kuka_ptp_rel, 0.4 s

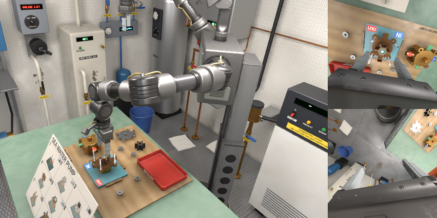R joints 142 7 -142 64 -85 63 124, 573 -241 543, 0 0 -100, 0 100 0, 110. L joints 99 47 -118 90 -69 6 -6, 538 410 153, 0 0 -100, 67 -75 0, 70. Torso joints 883. Base. Camera 235 1295 909, 4 -86 -51, -99 -9 7

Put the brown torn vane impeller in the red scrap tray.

R: PTP_REL {A1 0.01, A2 -0.08, A3 0.00, A4 -0.03, A5 -0.02, A6 0.04, A7 0.01}
L: PTP_REL {A1 -1.05, A2 -0.09, A3 -0.12, A4 -0.76, A5 0.85, A6 -0.40, A7 -0.54}
